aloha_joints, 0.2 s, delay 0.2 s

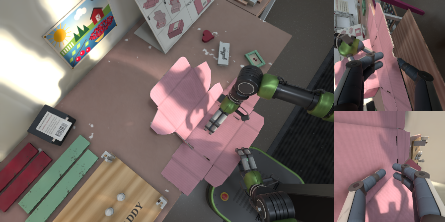R joints -13 -4 90 16 -80 -76, 446 4 31, 6 83 -55, 3 55 84, 15, tips 0 -17 145, 12 15 146, -12 16 147. L joints -44 -35 108 -1 -51 1, 300 20 19, 63 -61 -49, -35 34 -87, 27, tips 0 23 146, 12 -21 147, -12 -21 147. Torso joints 693. Base. Camera 440 242 826, 22 -23 -95, -79 -61 -3
[-0.772, -0.618, 1.887, -0.014, -0.897, 0.011, 0.21, 0.000, 0.023, 0.146, 0.012, -0.021, 0.147, -0.012, -0.021, 0.147, -0.219, -0.069, 1.564, 0.281, -1.396, -1.322, 0.12, 0.000, -0.017, 0.145, 0.012, 0.015, 0.146, -0.012, 0.016, 0.147, 0.693, 0.000, 0.000, 0.000]

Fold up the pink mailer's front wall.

[-0.575, -0.613, 2.005, 0.100, -0.944, -0.234, 0.13, 0.000, 0.021, 0.145, 0.012, -0.021, 0.147, -0.012, -0.021, 0.147, -0.196, -0.066, 1.523, 0.327, -1.368, -1.365, 0.18, 0.000, -0.025, 0.146, 0.012, 0.015, 0.147, -0.012, 0.016, 0.147, 0.692, 0.000, 0.000, 0.000]
